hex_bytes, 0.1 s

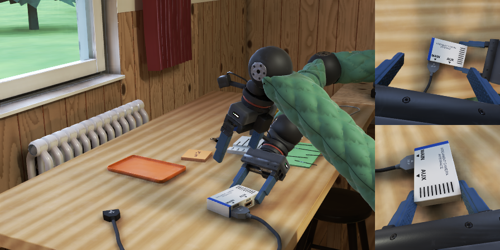R 135 520 1173, -56 59 -58, -72 -1 70, 70. L 103 375 1087, -29 91 29, 71 0 71, 110. Camera 539, 0 28 96, 100 2 0

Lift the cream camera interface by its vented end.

83E80F7D380080080074A7F882F81A80080080014F
